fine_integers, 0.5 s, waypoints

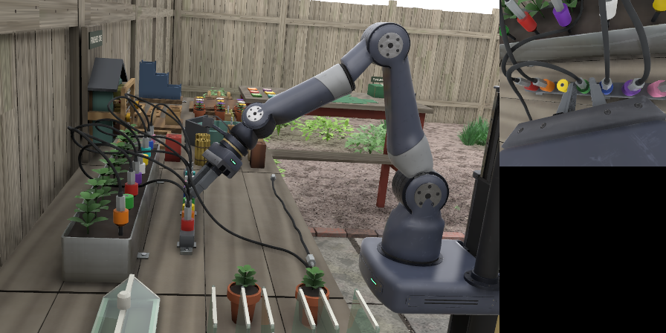R 616 28 76, 66 22 -72, 29 -96 -3, 27. Base. Camera 625 1260 472, -11 -96 -26, -99 9 7
61591,2767,7617,-27673,-3949,-11077,2682,0,0,0

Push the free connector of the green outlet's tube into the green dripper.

60127,2293,8277,-27585,-3909,-11134,2919,-10,-10,3
